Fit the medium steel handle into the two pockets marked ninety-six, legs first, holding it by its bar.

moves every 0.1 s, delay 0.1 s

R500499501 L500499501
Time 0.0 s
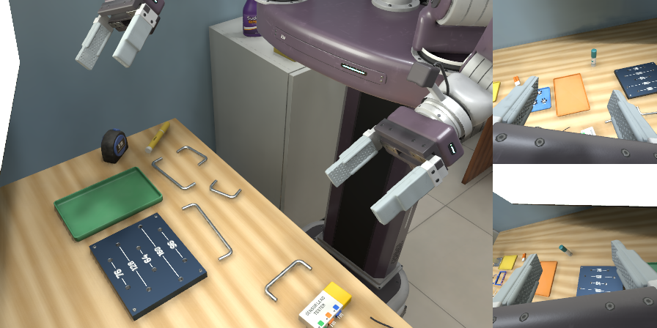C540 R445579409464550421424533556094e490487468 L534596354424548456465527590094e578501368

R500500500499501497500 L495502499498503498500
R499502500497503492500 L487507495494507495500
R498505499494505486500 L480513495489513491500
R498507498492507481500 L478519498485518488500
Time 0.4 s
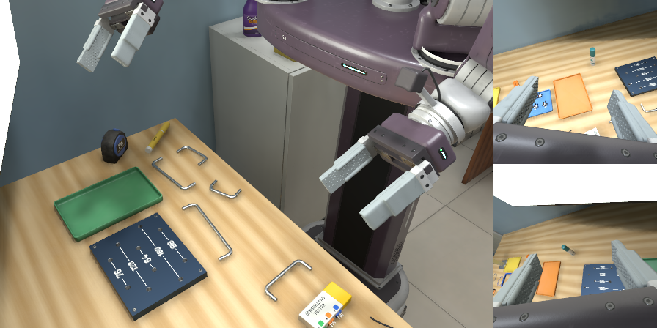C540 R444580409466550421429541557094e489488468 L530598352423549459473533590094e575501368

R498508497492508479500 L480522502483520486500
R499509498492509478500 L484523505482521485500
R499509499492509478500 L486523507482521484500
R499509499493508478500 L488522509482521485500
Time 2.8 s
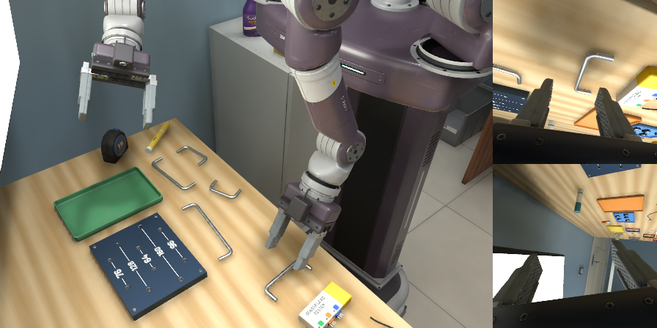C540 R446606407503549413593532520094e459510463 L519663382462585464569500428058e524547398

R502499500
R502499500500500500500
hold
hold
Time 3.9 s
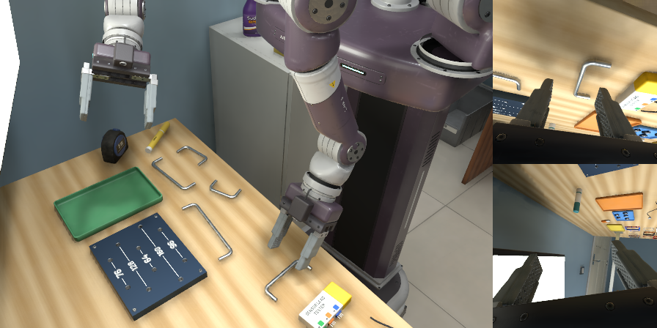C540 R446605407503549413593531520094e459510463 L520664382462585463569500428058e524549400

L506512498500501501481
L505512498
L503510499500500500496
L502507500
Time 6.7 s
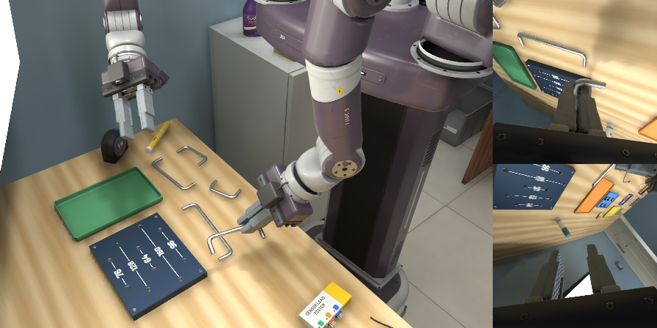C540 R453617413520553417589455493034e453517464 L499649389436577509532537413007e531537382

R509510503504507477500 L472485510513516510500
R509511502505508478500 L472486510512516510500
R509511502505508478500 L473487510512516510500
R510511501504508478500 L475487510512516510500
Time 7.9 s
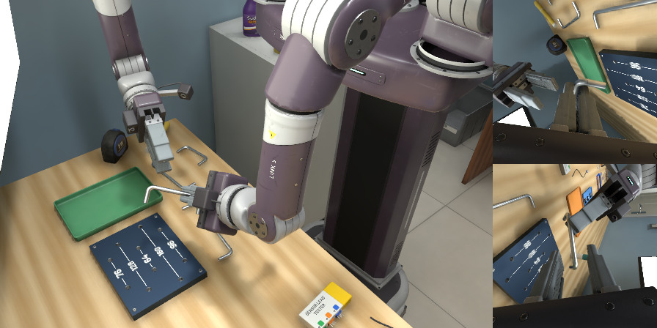C540 R463632409536541417522409465034e446539459 L475638398437544564477568431007e525547371

hold
hold
R500503495499500500496
R501507489498501500492
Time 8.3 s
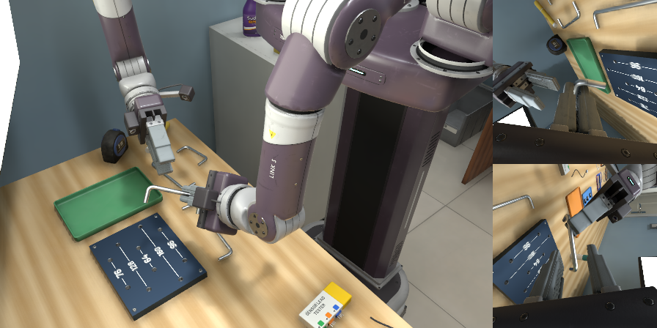C540 R464632409536541416522409465034e446539458 L475638398437544564477568431007e525547371

R503509485498501500500
R503509483498500500500
R504507485498500500500
R505505488499500500494
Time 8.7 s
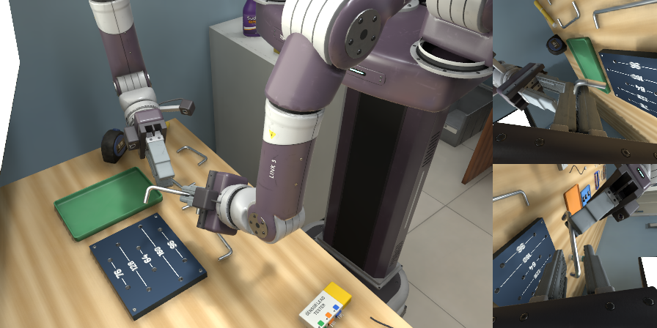C540 R464636402536539415522408467026e447544454 L475638398437544564477568431007e525547371

R504502493
R503501497
R502500499
hold
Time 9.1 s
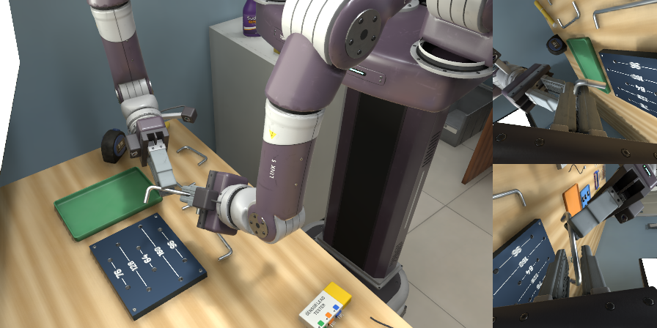C540 R465638399536538415522408468020e448547451 L475638398437544564477568431007e525546371

R501499500
R501499500500500500480
hold
hold
hold
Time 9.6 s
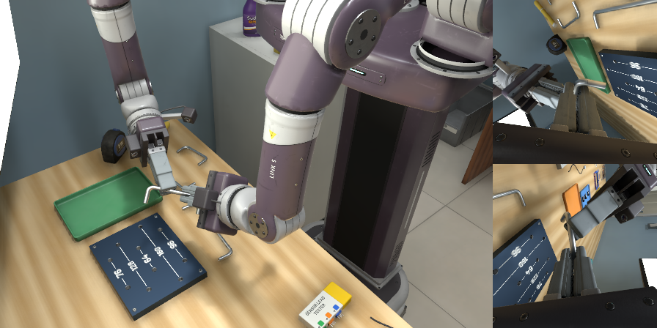C540 R465638399536538415522408468007e449547450 L475638398437544564477568431007e525547371

hold
hold
L501499500500500500517
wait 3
L503498499
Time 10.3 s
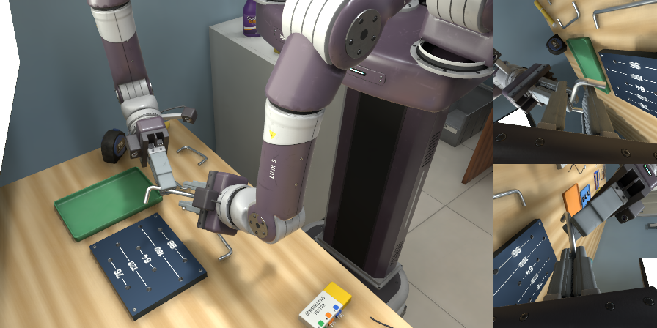C540 R465638399536538415522408468007e449547450 L475638398437544564477568431024e525546371

L507496495
L512493489
L517490483
R501500500501502499500 L523489477
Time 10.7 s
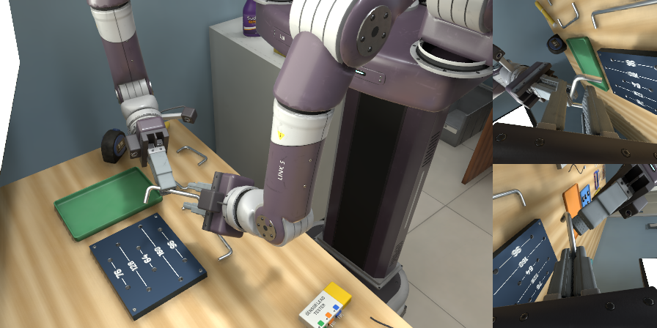C540 R465638399536538415522408468007e449547450 L478636395437544564477568431024e527545369

R500501499504506496500 L528489471
R500502499507510494500 L530491470
R499503498509514491500 L527494472
R498504498511516490500 L523497477
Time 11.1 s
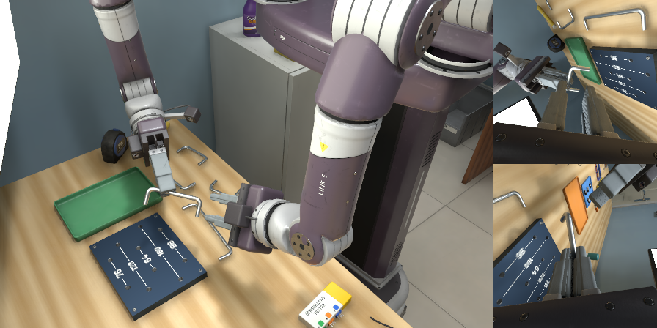C540 R465639398530542414512409460007e449546449 L489632383436543564477568431024e536541360

R497505499511516489500 L517500482
R498506499511516489500 L511500488
R498506499511516489500
R498507500511516489500
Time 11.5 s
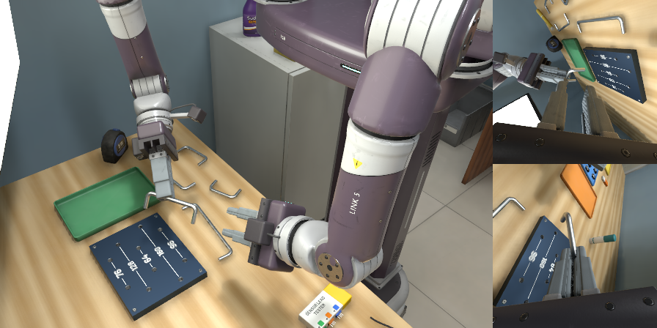C540 R464641397517552416486417446007e452543446 L495632376436543564477569431024e542541354

R498507500511517489500
R499508500511516490500
R499509500512516490500
R498511500512516489500
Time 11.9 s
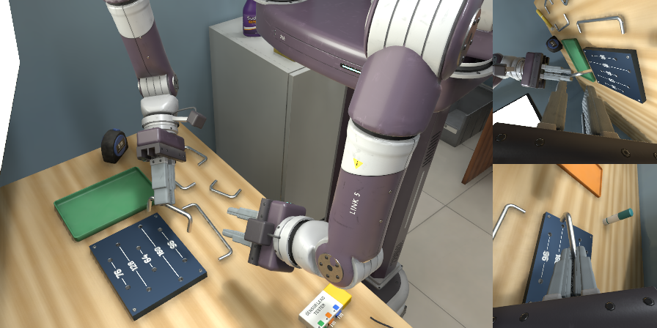C540 R463645397507563423459431440007e455540441 L495632376437543564477569431024e542541354

R499513500511516489500
R499515500510516490500
R499516501510514491500
R500518501508511493500
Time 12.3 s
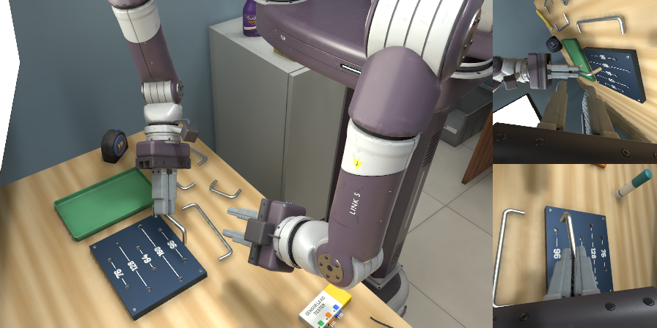C540 R462651397501574433436449443007e459539435 L495632376437543564477569431024e542541354

R501519501505507496500
R500514501502504498500
R500506501501502499500
hold
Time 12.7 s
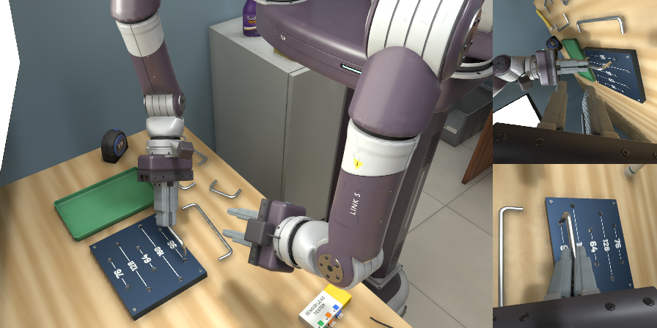C540 R462658397500578438427457446007e461544432 L495632376437543564477569431024e542541354

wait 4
R500499501
hold
hold
hold
R501502501
R501505500501499499500
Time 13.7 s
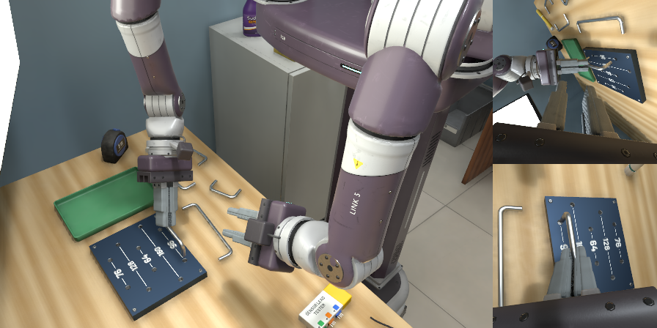C540 R462658397500578438427457446007e461544432 L495632376437543564477569431024e542541354

R501505500
R500502500501500500500
hold
hold
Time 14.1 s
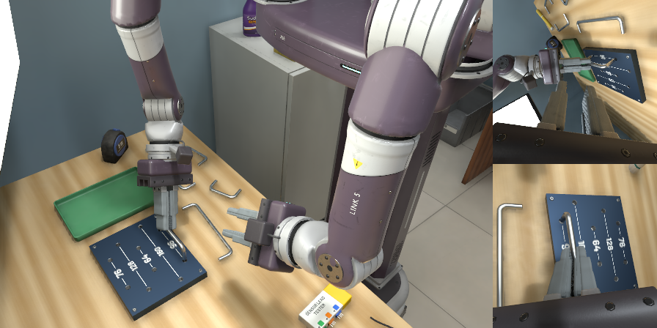C540 R462661397501579439427459445007e461545432 L495632376437543564477569431024e542541354

hold
R501500501
R501502500
R501503500
R500503501
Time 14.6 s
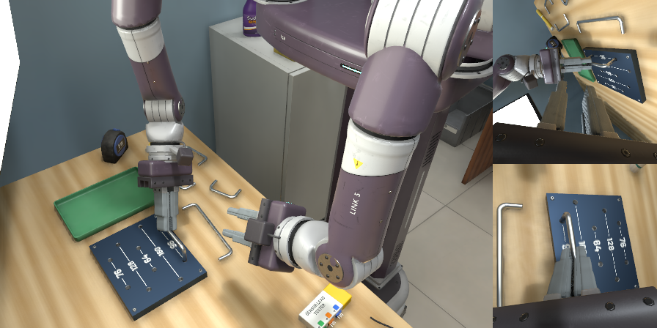C540 R462661397501579439427459445007e461546431 L495632376437543564477569431024e542541354

R500504501
R501504501
R501503501
R501503501
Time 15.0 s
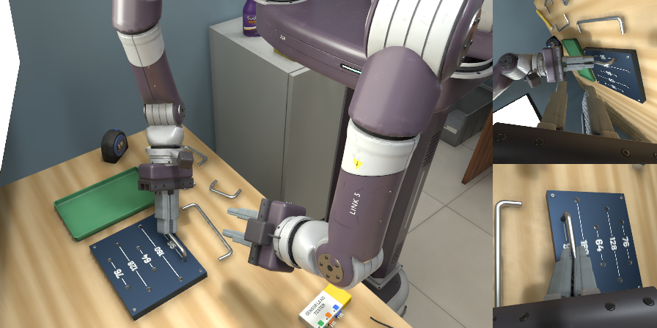C540 R462663397501579439427459445007e461548431 L495632376437543564477569431024e542541354

R501503501
R501503501
R501503501
R501504501
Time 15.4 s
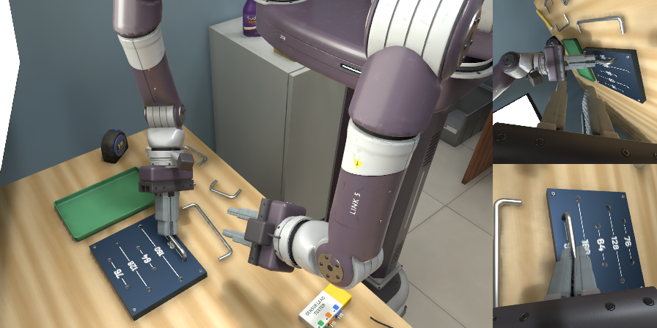C540 R462664397501579439427458445007e461549432 L495632376437543564477569431024e542541354

R501505501
R501504501 L500500500
hold
hold
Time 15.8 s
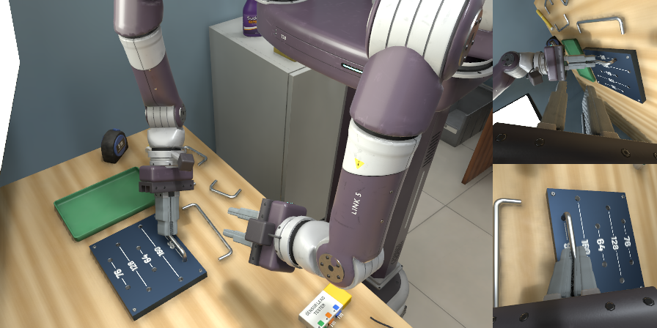C540 R462664397500579438428458446007e461550432 L495632376437543564477569431024e542541354

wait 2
R500501501
R501502501501500499510
R501502501501500500508
hold
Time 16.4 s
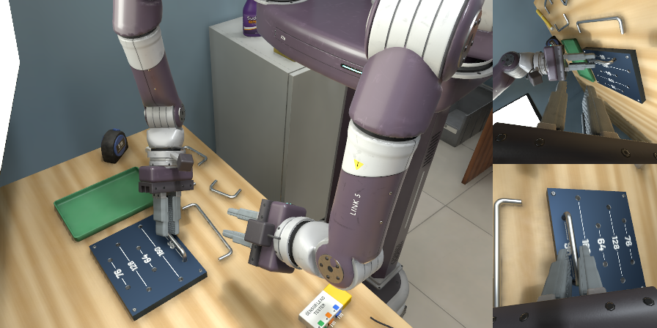C540 R462665397501579439427459445015e461550432 L495632376437543564477569431024e542541354

hold
R501497501500500500503
R500492504
R500484508500500500514
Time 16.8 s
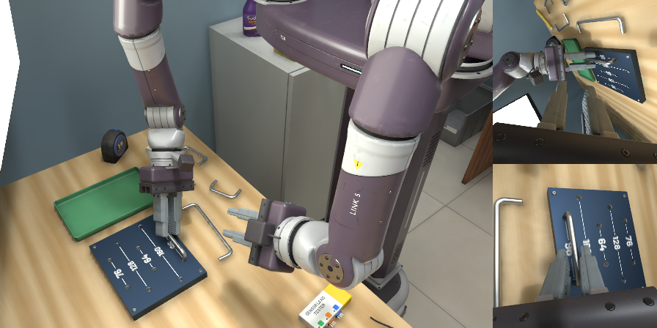C540 R462664397501579439427459445018e461550431 L495632376437543564477569431024e542541354

R500473514
R500463519500500500524
R500456522
R500456521500500500524
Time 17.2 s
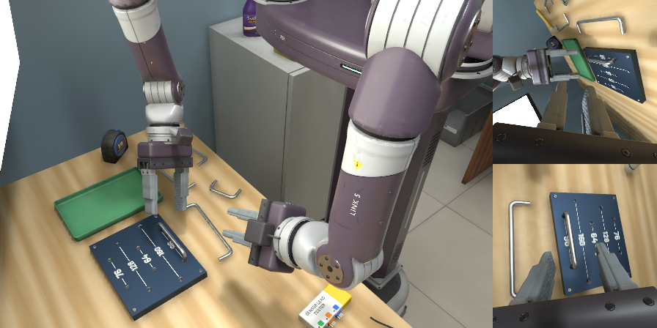C540 R462652403500580439427459445056e459539435 L495632376437543564477569431024e542541354

R500464517
R500474512
R500486506
hold
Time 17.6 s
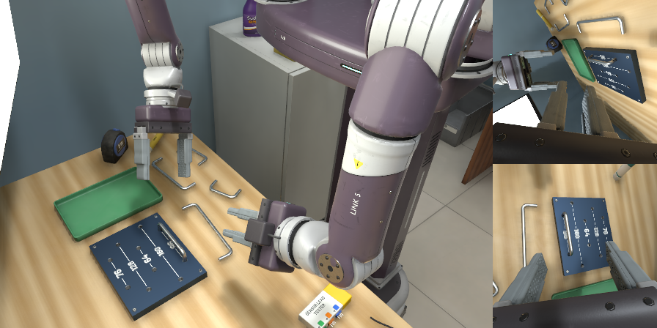C540 R462638410500580439427458445080e459524443 L495632376437543564477569431024e542541354

hold
R501499501
L501499501
hold
hold
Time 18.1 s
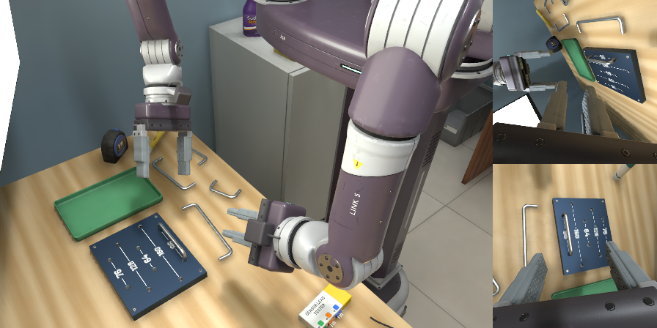C540 R462638410500580439427459445080e459523443 L495632376437543564477569431024e542541354

hold
hold
hold
hold
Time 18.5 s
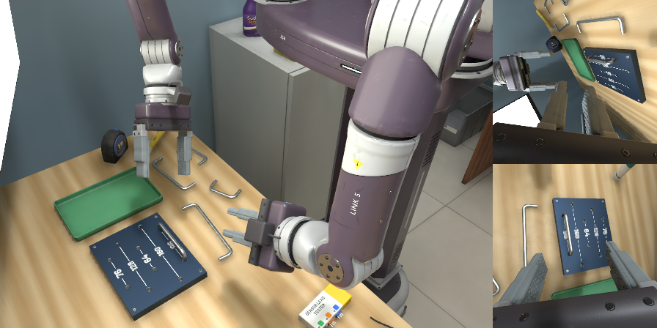C540 R462638410500580439427459445080e459523443 L495632376437543564477569431024e542541354

hold
hold
hold
hold
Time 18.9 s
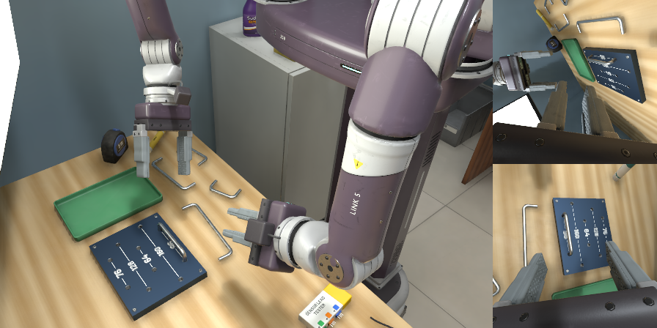C540 R462638410500580439427459445080e459523443 L495632376437543564477569431024e542541354

done
